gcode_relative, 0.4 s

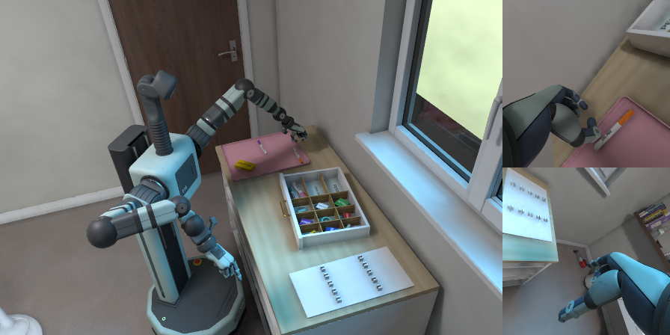R 440 -331 992, 1 0 -100, 97 -25 1, 61, tips 13 -11 103, 12 90 104, 5 37 62, -8 34 55. L 408 640 856, 0 0 -100, -84 -54 0, 10, tips 14 -23 90, 15 -55 91, 6 -36 62, -8 -34 55. Base. Camera 886 -1030 2025, -33 72 -60, 93 36 -9

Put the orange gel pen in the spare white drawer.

T1 G91 G1 X0.1 Y0.4 Z0.1 A0.0 B0.0 C0.0 S61.0
T2 G91 G1 X-9.4 Y13.4 Z-42.6 A0.3 B-0.3 C1.0 S10.2
